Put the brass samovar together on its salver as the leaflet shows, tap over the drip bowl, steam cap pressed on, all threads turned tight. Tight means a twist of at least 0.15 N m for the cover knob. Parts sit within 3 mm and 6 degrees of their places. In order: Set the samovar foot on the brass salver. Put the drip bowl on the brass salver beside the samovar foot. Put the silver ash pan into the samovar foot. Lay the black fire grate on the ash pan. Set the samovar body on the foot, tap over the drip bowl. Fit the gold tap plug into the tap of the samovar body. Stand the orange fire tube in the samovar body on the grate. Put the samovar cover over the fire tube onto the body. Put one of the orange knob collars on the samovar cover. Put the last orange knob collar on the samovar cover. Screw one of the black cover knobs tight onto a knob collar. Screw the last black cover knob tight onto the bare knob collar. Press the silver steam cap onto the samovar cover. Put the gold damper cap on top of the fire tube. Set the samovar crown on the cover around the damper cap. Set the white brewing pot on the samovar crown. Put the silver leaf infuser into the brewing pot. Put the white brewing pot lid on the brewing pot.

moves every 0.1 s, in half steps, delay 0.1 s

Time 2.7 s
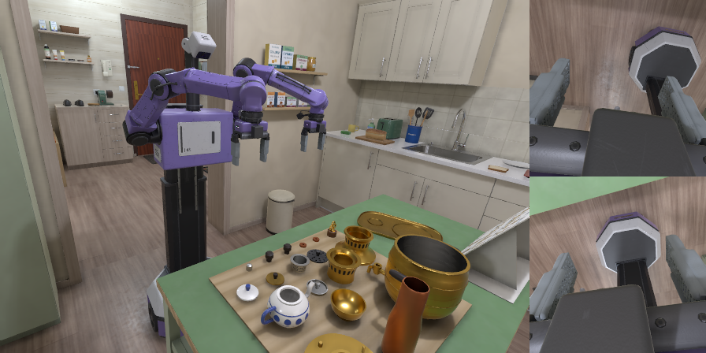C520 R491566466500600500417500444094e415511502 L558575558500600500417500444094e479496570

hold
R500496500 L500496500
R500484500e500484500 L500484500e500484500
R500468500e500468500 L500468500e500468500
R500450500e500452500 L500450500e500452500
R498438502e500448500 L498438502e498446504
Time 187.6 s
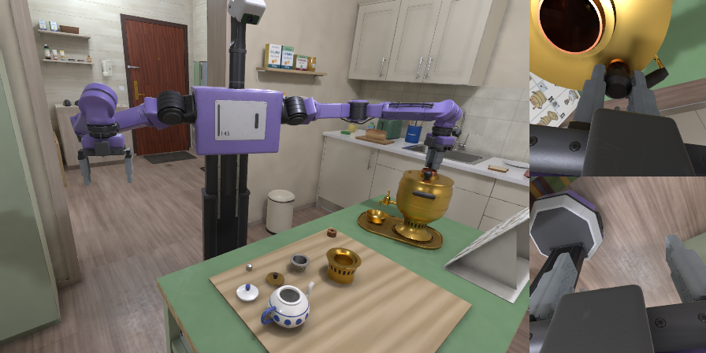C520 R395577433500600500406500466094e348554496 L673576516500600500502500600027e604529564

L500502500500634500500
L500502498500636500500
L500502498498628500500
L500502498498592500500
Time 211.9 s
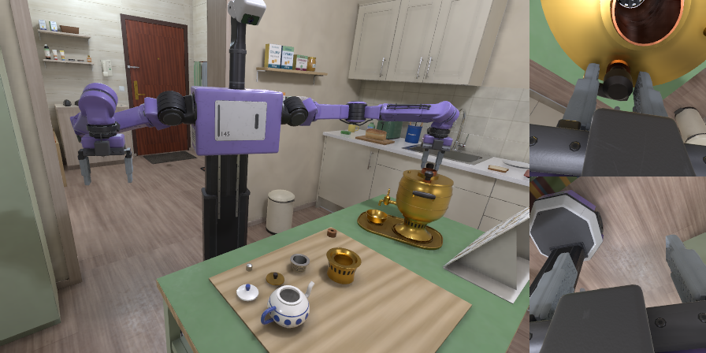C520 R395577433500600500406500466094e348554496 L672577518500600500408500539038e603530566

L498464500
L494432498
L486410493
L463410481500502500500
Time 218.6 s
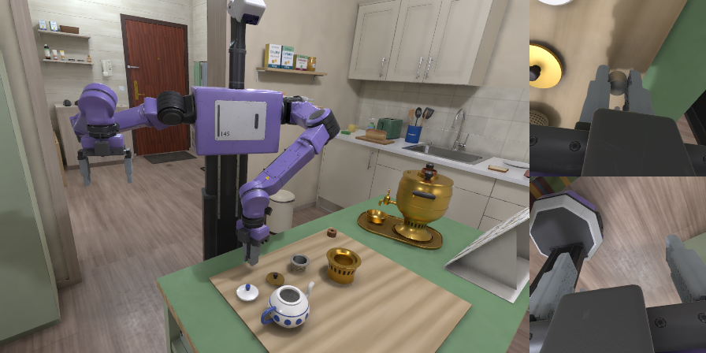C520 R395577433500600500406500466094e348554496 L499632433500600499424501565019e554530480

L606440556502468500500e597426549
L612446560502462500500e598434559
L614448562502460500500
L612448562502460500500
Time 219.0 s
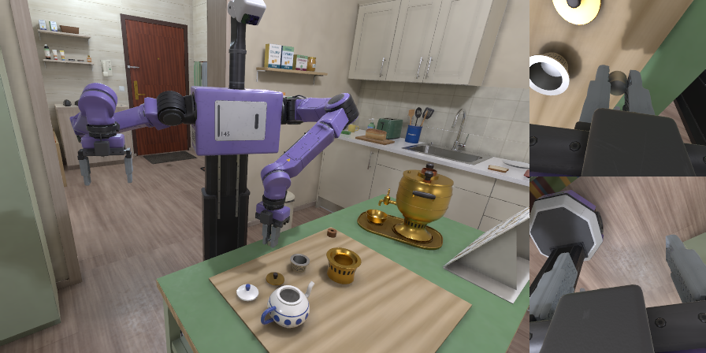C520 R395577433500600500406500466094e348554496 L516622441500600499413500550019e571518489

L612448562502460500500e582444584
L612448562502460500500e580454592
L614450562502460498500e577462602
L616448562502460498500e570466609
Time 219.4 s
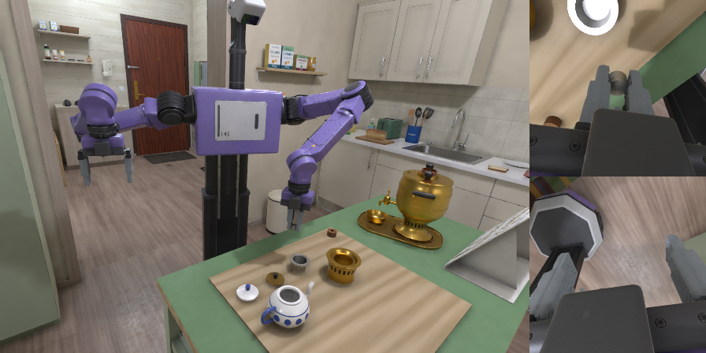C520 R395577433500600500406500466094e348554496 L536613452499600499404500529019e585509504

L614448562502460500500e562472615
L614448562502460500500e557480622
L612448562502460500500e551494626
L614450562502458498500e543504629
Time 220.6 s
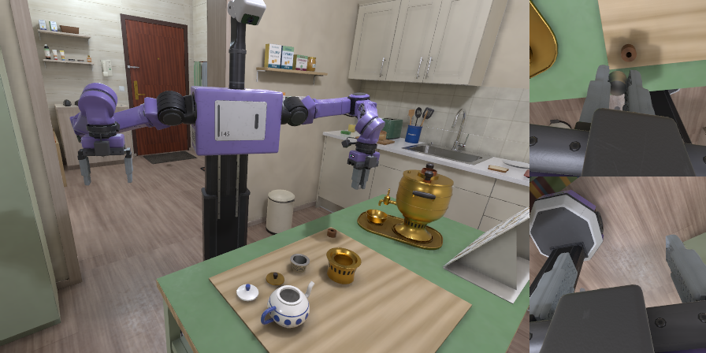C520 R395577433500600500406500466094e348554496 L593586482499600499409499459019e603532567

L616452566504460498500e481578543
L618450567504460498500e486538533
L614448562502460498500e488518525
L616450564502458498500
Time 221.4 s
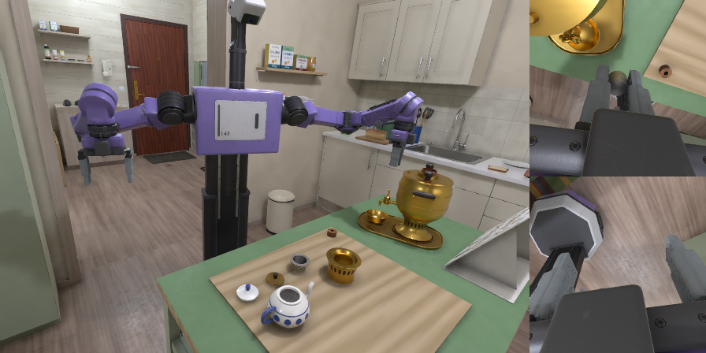C520 R395577433500600500406500466094e348554496 L631569502499600499437499422019e600542575

L593496551502474498500
L573526541502482498500
L548548528500490498500
L527550514
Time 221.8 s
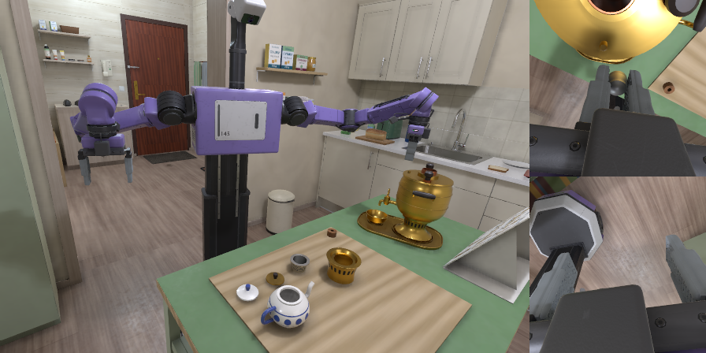C520 R395577433500600500406500466094e348554496 L647570511500600500450500414019e600541575

L512540507500498500500
L504526502
hold
L500506500
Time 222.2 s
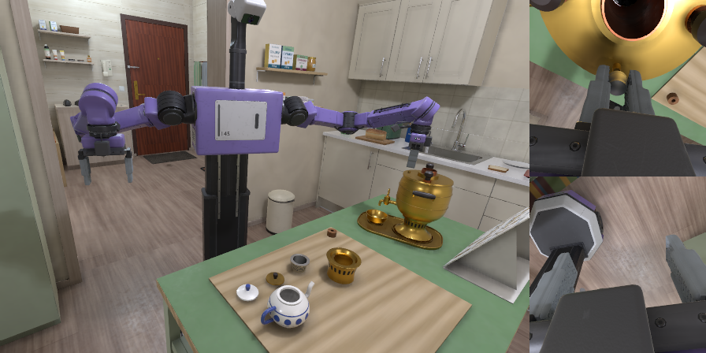C520 R395577433500600500406500466094e348554496 L649575512500600500450500413019e600543575

hold
hold
hold
L500512500
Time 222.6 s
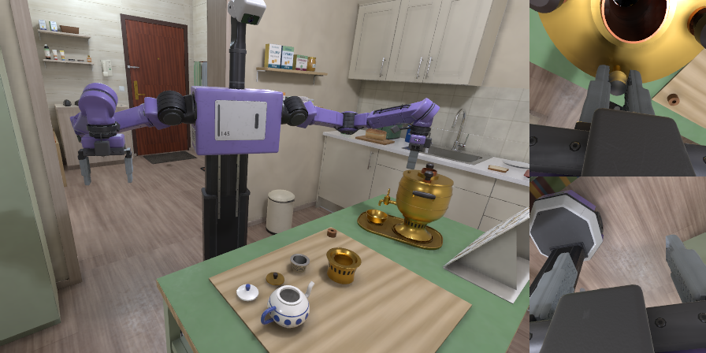C520 R395577433500600500406500466094e348554496 L649576512500600500450500413019e600543575

L500522502
L500528502
L500524502498500498500
L500518500
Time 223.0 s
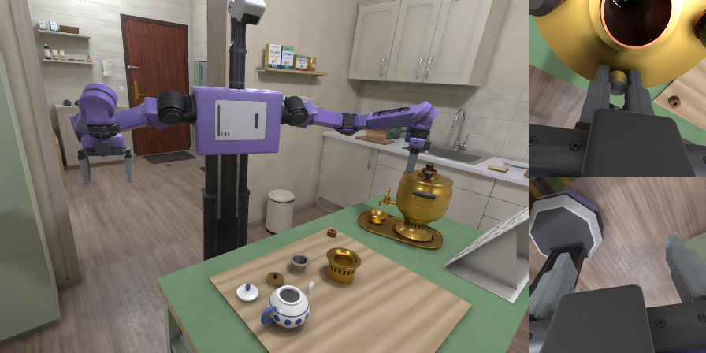C520 R395577433500600500406500466094e348554496 L649580512500600500450500413019e599545576

L500514500
L500512500500500500500
L500514500
hold
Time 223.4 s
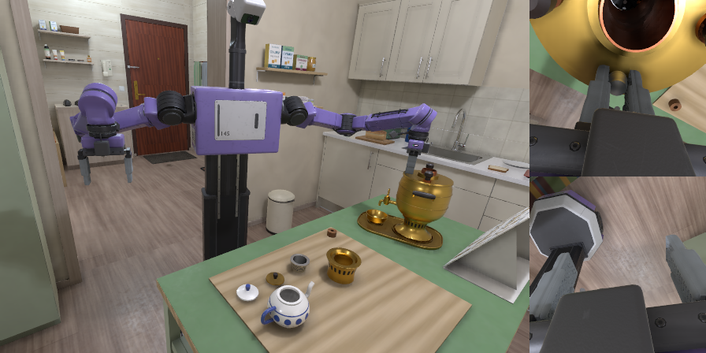C520 R394577433500600500406500466094e348554496 L649581512501600499450500413019e599546576

L500512500
L500506500
L500502500
L500498500
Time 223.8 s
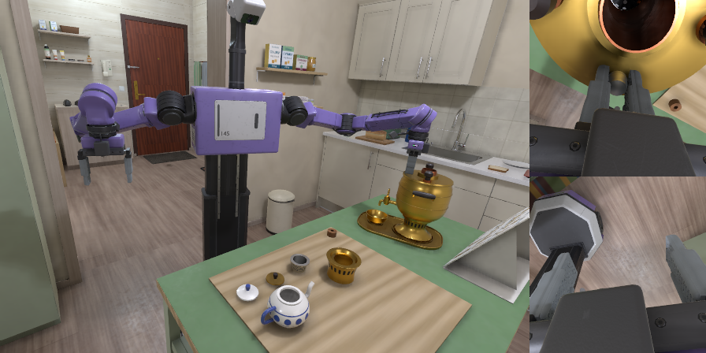C520 R395577433500600500406500466094e348554496 L649581512501600500451500413019e599546576

L500494500
hold
hold
hold
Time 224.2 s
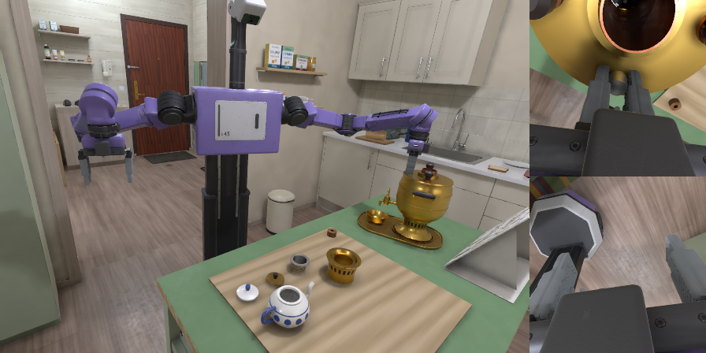C520 R395577433500600500406500466094e348554496 L649580512500600500450500413019e599546576

hold
L498498500
L498500500500500500513
hold
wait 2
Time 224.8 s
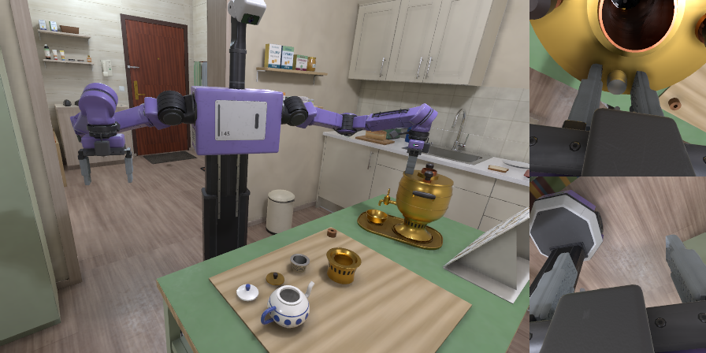C520 R395577433500600500406500466094e348554496 L648580512500600500450500413032e599545576

L502498500
L502484500
L500466500500498500500
L498446494500492500500
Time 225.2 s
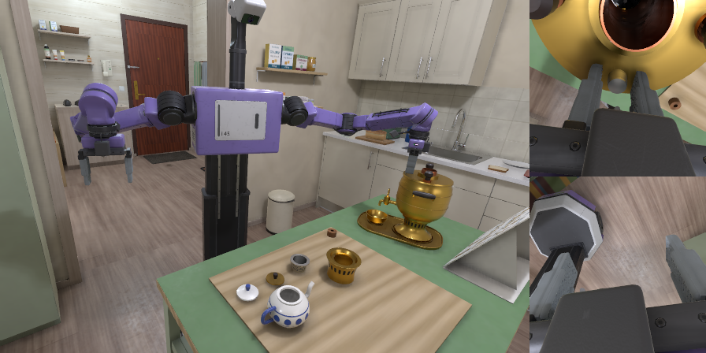C520 R395577433500600500406500466094e348554496 L649578512500600500451500413032e599544576

L497436488500482500500
L498442478500470500500
L498454470500458500540
L499470464500452500540
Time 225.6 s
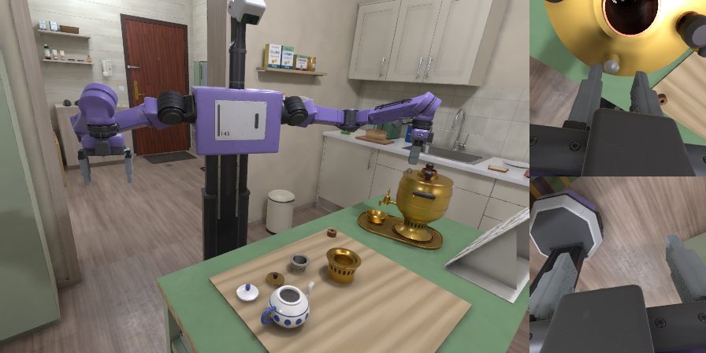C520 R395577433500600500406500466094e348554496 L648568509500600500464500407052e601538573

L499478458500452500540
L499486456500452500522
L497490454500452500500
L497494454500450500500
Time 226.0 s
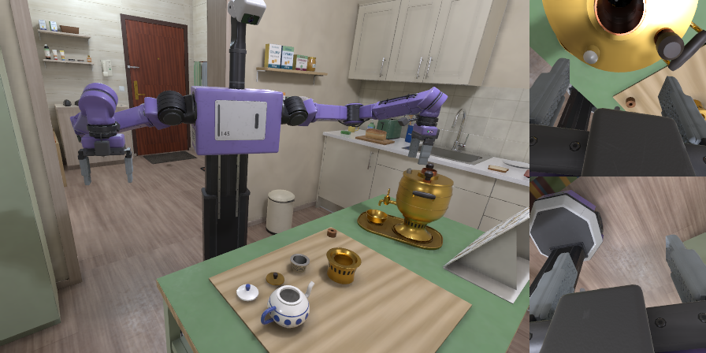C520 R395577433500600500406500466094e348554496 L648565501500600500493500400094e603532569

L497496454500452500500
L499502454500452500500
L497506456498452500500
L499514458498452500500
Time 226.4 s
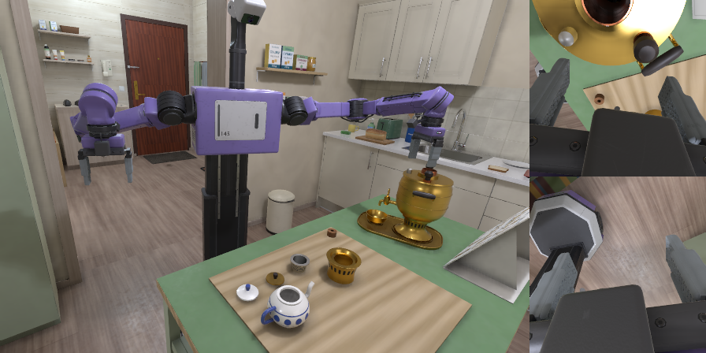C520 R395577433500600500406500466094e348554496 L647566492500600500525500403094e604526563

L499522460498452500500
L499526462500452500500
L499530464500450498500
L499530464500450498500
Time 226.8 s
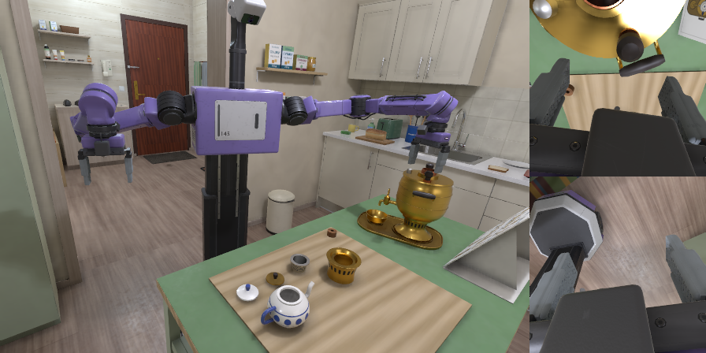C520 R395577433500600500406500466094e348554496 L647570487500600501549501413094e604522558

L498530466498452500500
L497530464498452500500
L498530466498452500500
L498536468500452500500
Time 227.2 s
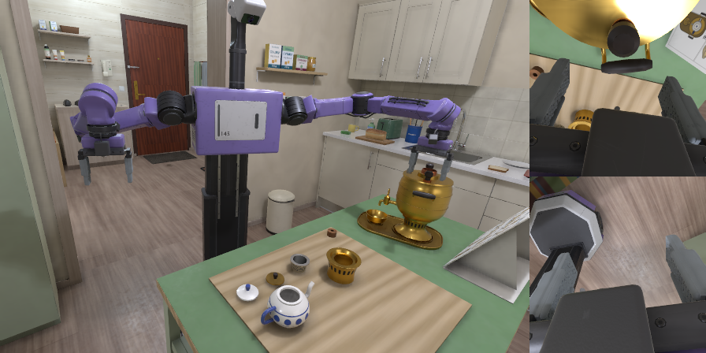C520 R395577433500600500406500466094e348554496 L647575480500600500572500431094e604520553

L500540472500456500500e500502474
L498546478500468500500
L499546486498482498500
L501538492
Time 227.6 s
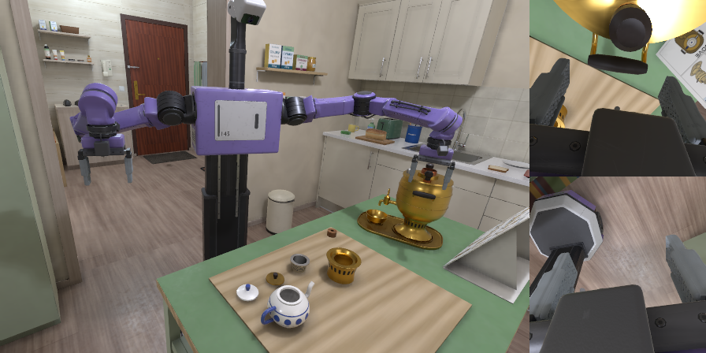C520 R395577433500600500406500466094e348554496 L647582476500600501585501448094e604520548

L500528498498498500500
L500526500
L500530500
L500530500
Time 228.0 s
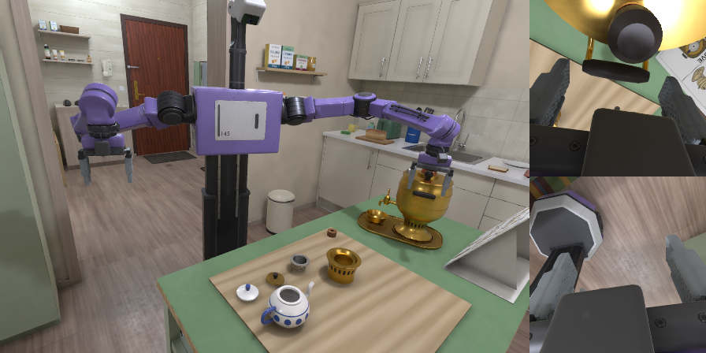C520 R395577433500600500406500466094e348554496 L647588476500600500586500449094e605521548

L500526500
hold
hold
hold
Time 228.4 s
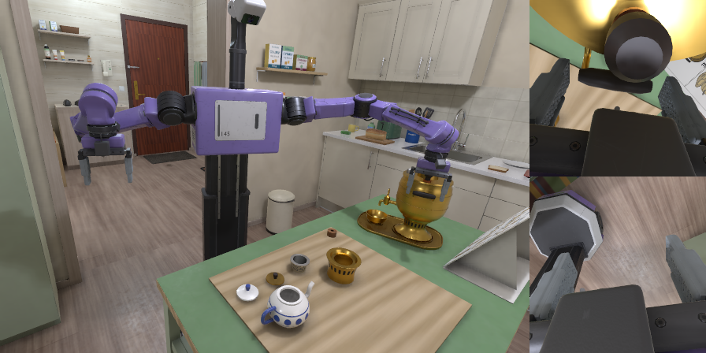C520 R395577433500600500406500466094e348554496 L647591476500600500586500449094e605522547

L500500500500500500466
hold
L500500500
hold
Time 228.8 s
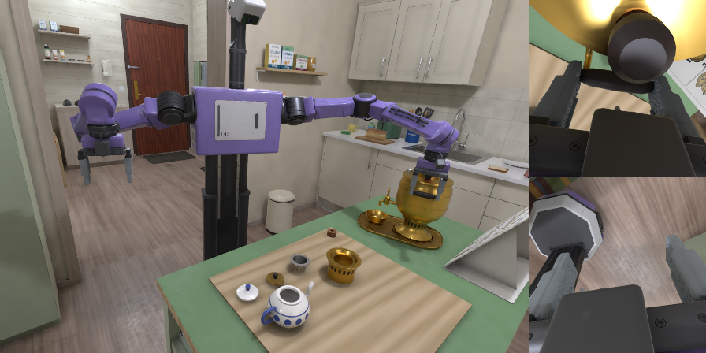C520 R395577433500600500406500466094e348554496 L647591476500600500586500449072e605522547

hold
L498500502500504500500
L496500504500506500500
hold
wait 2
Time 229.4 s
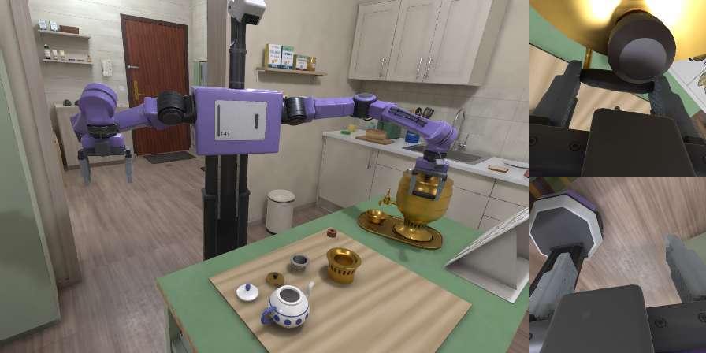C520 R395577433500600500406500466094e348554496 L646591476500600500585500447072e605522548

L500500500500502500522
hold
hold
hold
L500496500
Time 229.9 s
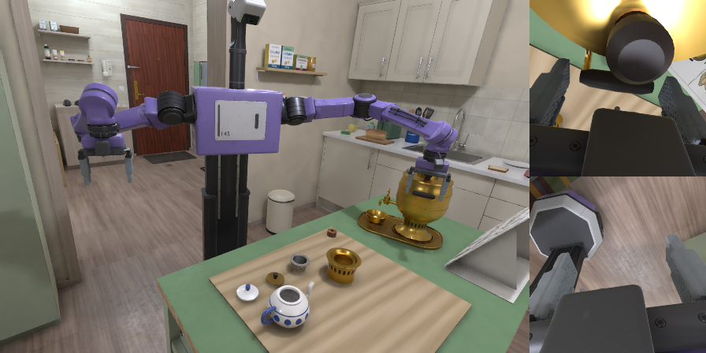C520 R395577433500600500406500466094e348554496 L646591476500600500584500446094e605522548

L500482500
L498464500
L490434497
L478416492500504500500
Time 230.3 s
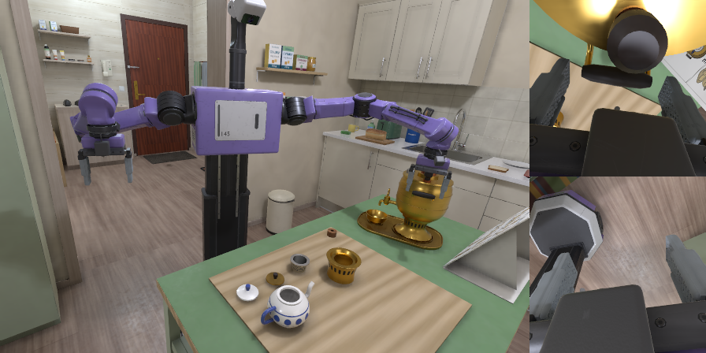C520 R395577433500600500406500466094e348554496 L646586476500600500584500446094e605521549

L451424478500512500500
L426450467500522500500
L401490455502532500500e498496496
L389522450502538500460
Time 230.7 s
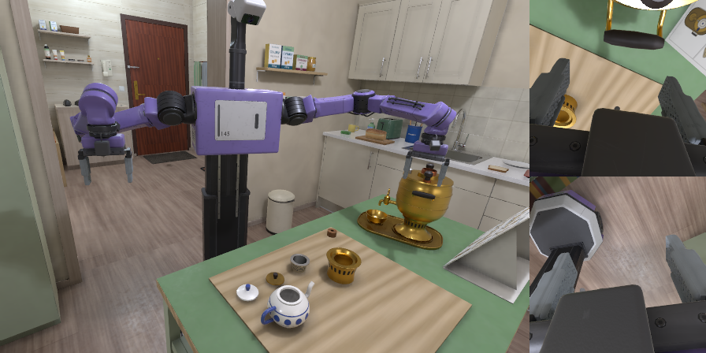C520 R395577433500600500406500466094e348554496 L635576471500600500578499438094e604518550

L383544447502540500460
L383548447500542502460
L381550447500544502478
L379548447498544502500e497498456
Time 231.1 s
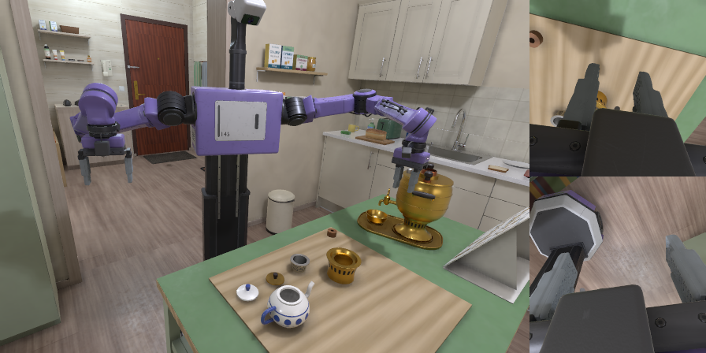C520 R395577433500600500406500466094e348554496 L615583463500600501561500420032e604517545

L379550447500544500500
L379550447498544502500
L381550447500544502500
L381550447498542502500e481496424
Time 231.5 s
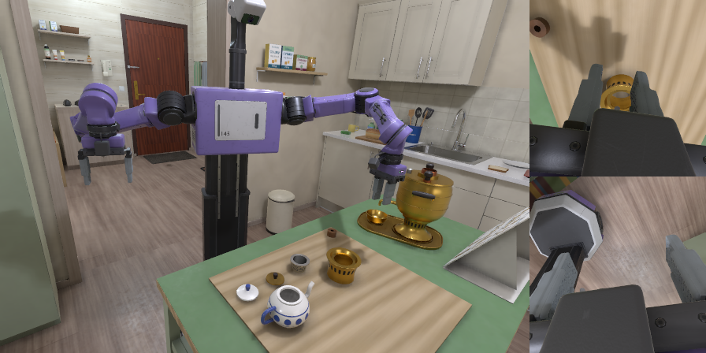C520 R395577433500600500406500466094e348554496 L595592454500600501538500408032e602516535

L381548447500542500500e478502420
L379550447498544500500e472506416
L380550445498544502500e466512411
L380550445498544502500e460512411
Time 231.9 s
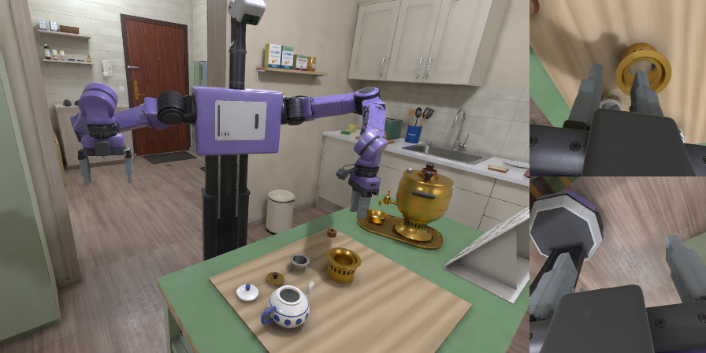C520 R395577433500600500406500466094e348554496 L574600445501600500513500401032e597516520

L382548445500544502500e454520408
L382548445500544502500e448524410
L379550447498544502500e442530412
L379550447498542502500e436534415
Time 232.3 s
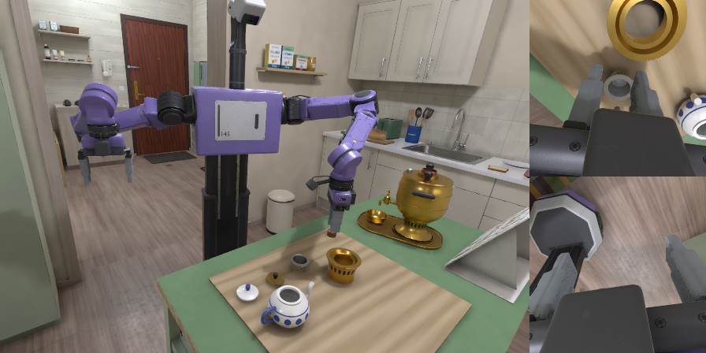C520 R395577433500600500406500466094e348554496 L554608436500600501488501401032e589520504

L380548445498542500500e430540419
L382548445498544500500e422544420
L380550445498544500500e415550426
L383550447498542502500e409550431
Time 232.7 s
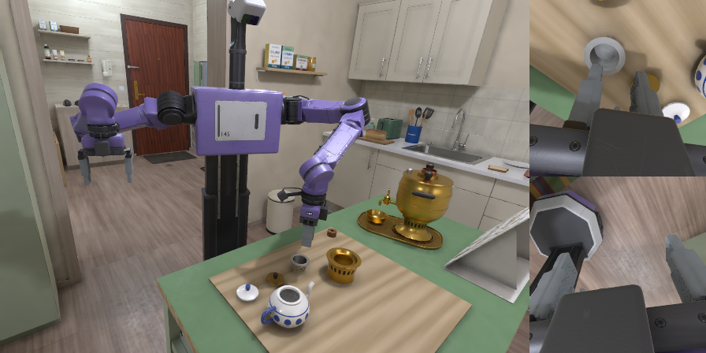C520 R395577433500600500406500466094e348554496 L534616427501600501463501407032e575527491

L397552452498534502500e414550444
L417554462498526502500e423548458
L444552474498516500500e444546474
L467548484
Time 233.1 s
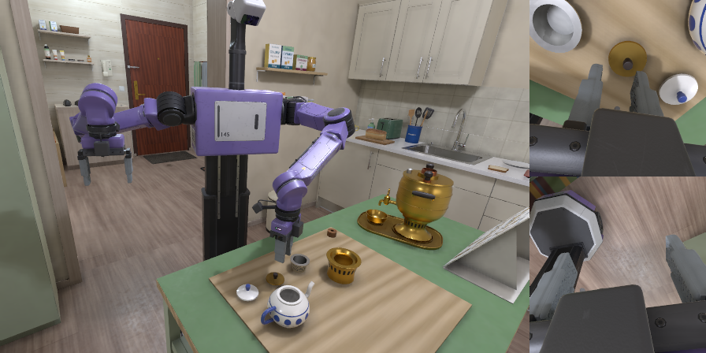C520 R395577433500600500406500466094e348554496 L518625421500600501447501415032e562535483

L487538491
L496526496
L498514498
hold
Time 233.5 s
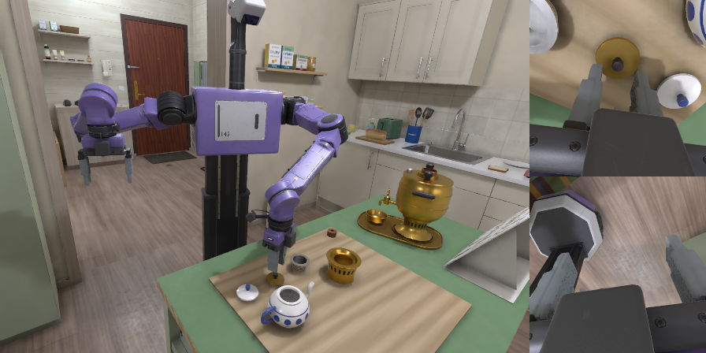C520 R395577433500600500406500466094e348554496 L516631420500600500446501416032e559539482

hold
hold
L502514502
L502528502
L502540502
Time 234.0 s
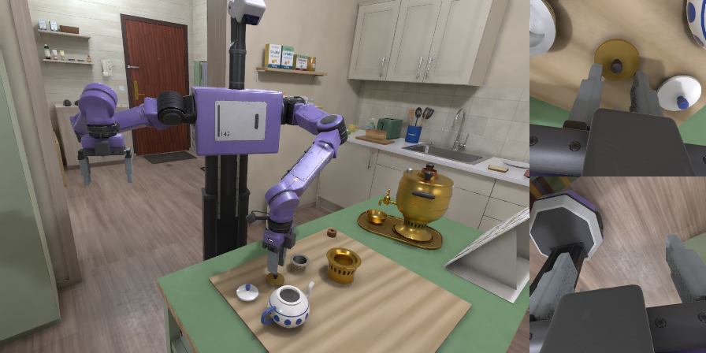C520 R395577433500600500406500466094e348554496 L516633420500600500447500415032e558540482

L502542500
L502536500
L500526500
L500514500
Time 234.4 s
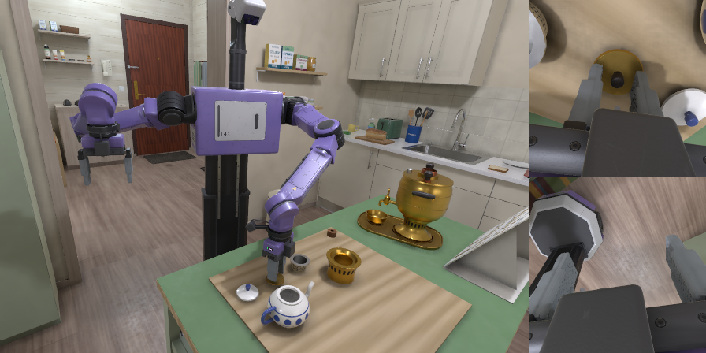C520 R395577433500600500406500466094e348554496 L517639420500600500447500415032e556544481

hold
hold
hold
L500500500500500500468
hold
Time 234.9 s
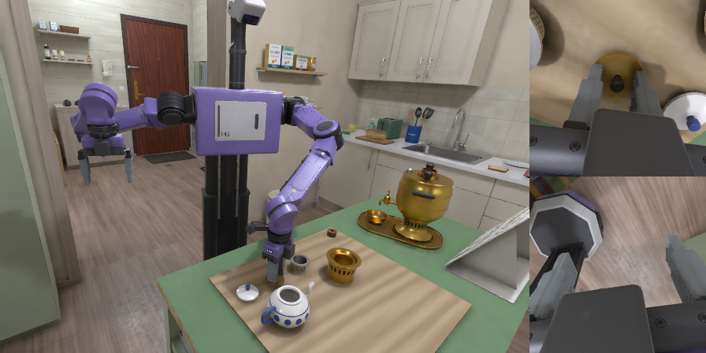C520 R395577433500600500406500466094e348554496 L517640420500600500447500415013e556544481

hold
hold
L500490500e506498502
L500474502e514490503
L506450504
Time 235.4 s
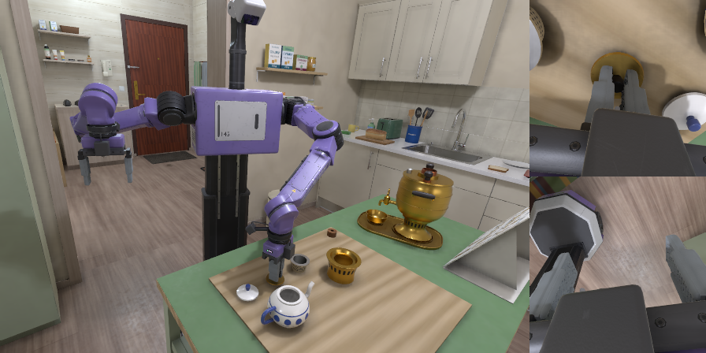C520 R395577433500600500406500466094e348554496 L516639420500600500447500415013e556544482

L517426511
L540414523
L569418539e583436538
L592430555e596442555
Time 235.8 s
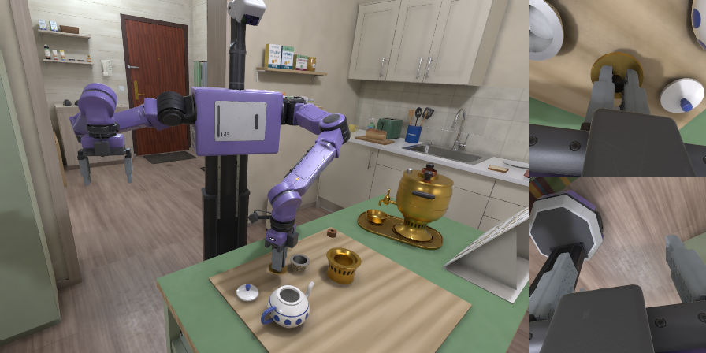C520 R395577433500600500406500466094e348554496 L520627422501600499446500416013e566534484

L604438562e599448567
L608442564502498500500e595452577
L608442564e588460583
L608442564e582468588
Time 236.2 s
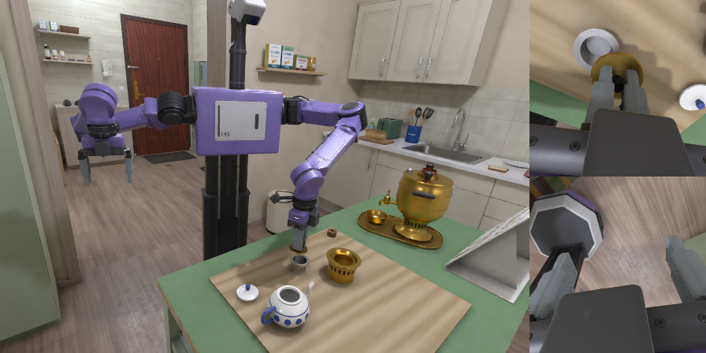C520 R395577433500600500406500466094e348554496 L538616432500600499447499415013e582526497

L608440564
L608442564
L608442564502498500500
L608444564e553486604
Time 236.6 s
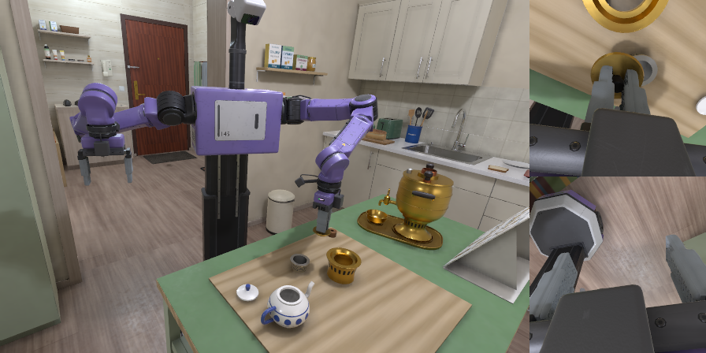C520 R395577433500600500406500466094e348554496 L556606442500600499447499415013e595520513

L608442564e546492608
L608442564e539500605
L608442564e531502604
L608442564e523508598
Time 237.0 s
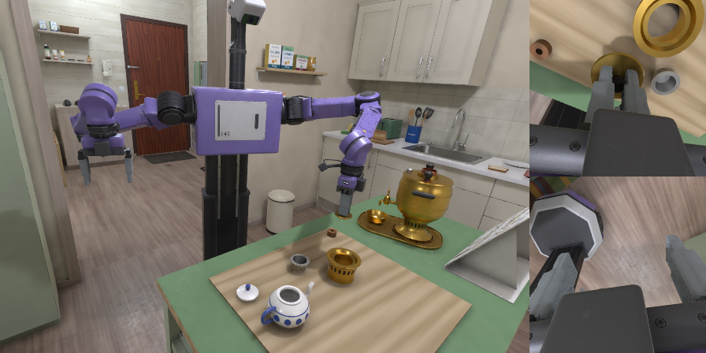C520 R395577433500600500406500466094e348554496 L574596452500600499448499415013e602519531

L608444564502498500500
L610442564
L610444564
L610442564
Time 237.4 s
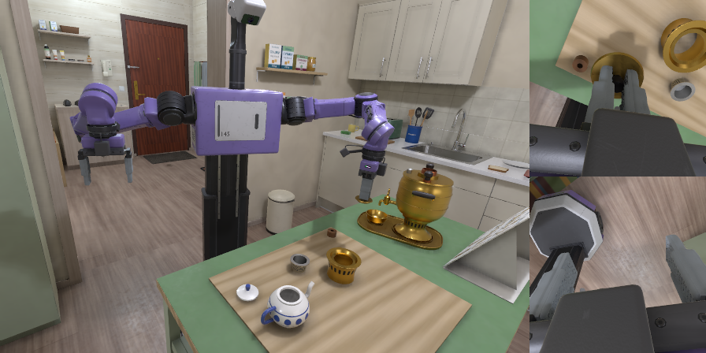C520 R395577433500600500406500466094e348554496 L592587463500600499448499414013e605522548

L608442564502498498500
L608442564
L608442564
L608444564
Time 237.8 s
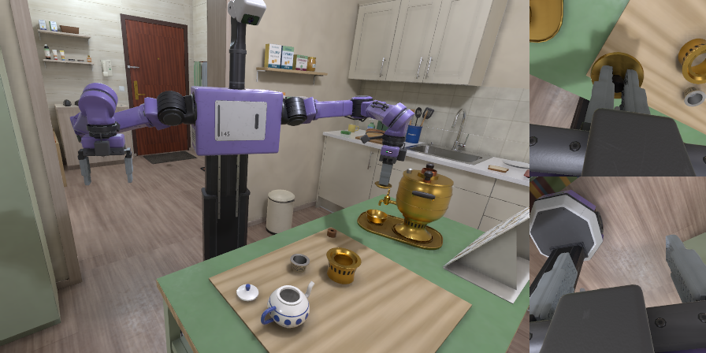C520 R395577433500600500406500466094e348554496 L611577474500600499449499414013e605525559

L610442562502498500500
L610442562
L610442564
L608444564
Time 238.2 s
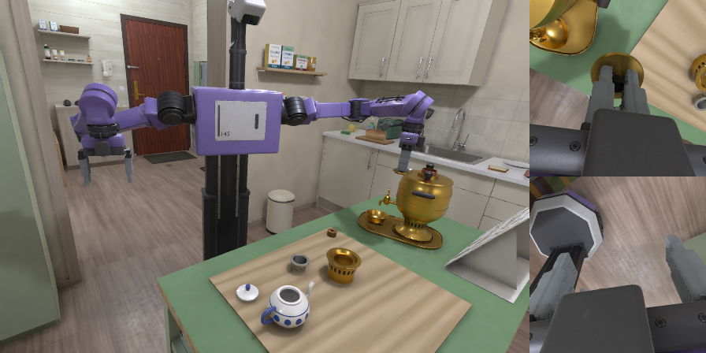C520 R395577433500600500406500466094e348554496 L629567484499600500450499414013e604527563

L610450566
L612458566
L614468566502498498500
L604490562
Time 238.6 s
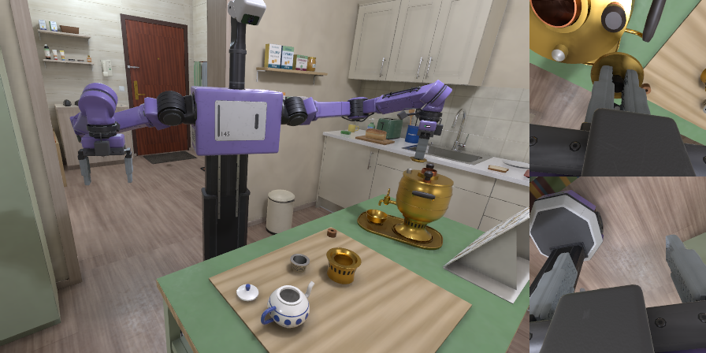C520 R395577433500600500406500466094e348554496 L648559495499600500450499413013e604525562

L585518550
L560542536
L537550521500500498500
L517544511
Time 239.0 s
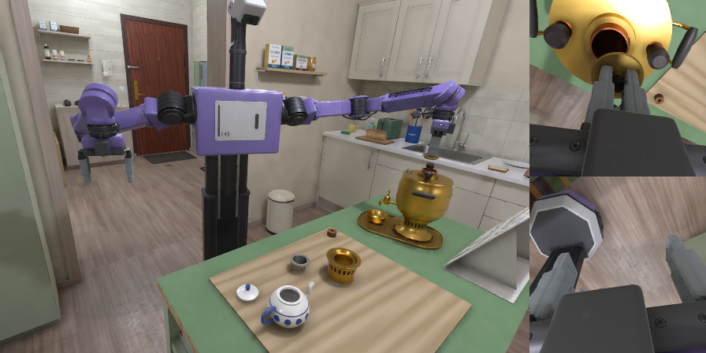C520 R395577433500600500406500466094e348554496 L662563503500600500451500413013e604525561

L508532505
L502520502
hold
hold
